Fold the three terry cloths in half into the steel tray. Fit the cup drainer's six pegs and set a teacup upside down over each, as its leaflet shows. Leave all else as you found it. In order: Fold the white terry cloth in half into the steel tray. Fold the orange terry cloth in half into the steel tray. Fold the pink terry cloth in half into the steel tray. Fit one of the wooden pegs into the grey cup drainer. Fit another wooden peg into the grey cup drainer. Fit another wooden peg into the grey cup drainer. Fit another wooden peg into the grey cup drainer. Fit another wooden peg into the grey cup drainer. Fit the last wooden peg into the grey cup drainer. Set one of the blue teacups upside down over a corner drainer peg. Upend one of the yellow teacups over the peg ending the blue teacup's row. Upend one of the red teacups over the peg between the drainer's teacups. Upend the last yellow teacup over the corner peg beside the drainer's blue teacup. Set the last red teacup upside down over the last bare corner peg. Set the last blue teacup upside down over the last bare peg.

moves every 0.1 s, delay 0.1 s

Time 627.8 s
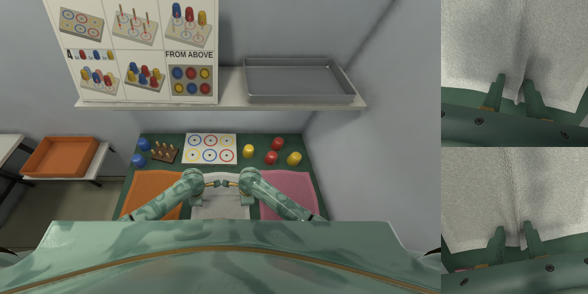C558 R526685296500600500497500600030e575611246 L476686295500600500502500400030e428612245 E500558

R501502499500500500493 L500502500500500500493
hold
hold
R501503499
R501503499500500500494 L499502500500499500493
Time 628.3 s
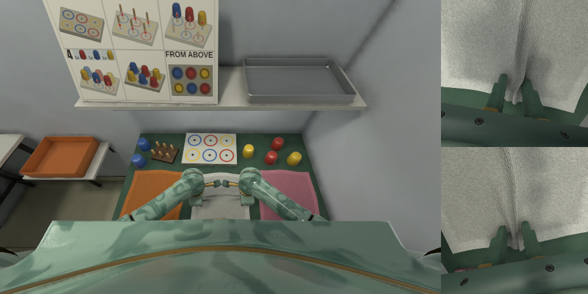C558 R526685296499600500497500600024e575611246 L476686295500600500502500400024e428612245 E500558

hold
L499503500500500500500
R501502500
R501502500499500499492 L499502499500500500492
hold
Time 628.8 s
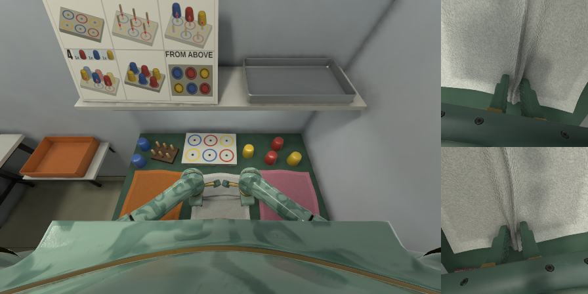C558 R526685296499600500497500600018e575611246 L476686295500600500503500400018e428612245 E500558

R501503499
R501503499500500500500
R501502499500500500496 L500503499500500500496
hold
